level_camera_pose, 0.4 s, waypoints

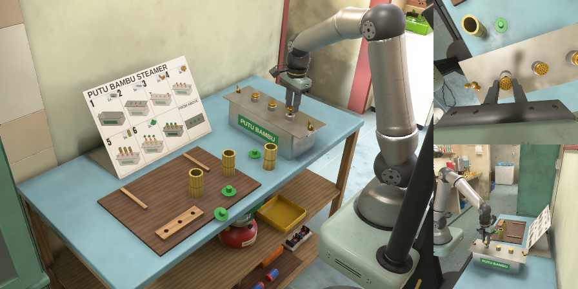R 273 734 1306, 0 100 0, -49 0 87, 28. Camera 896, 1 57 82, 100 -2 0
R568683576500600500451500587028

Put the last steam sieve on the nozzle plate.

R567685576500600500451500587018
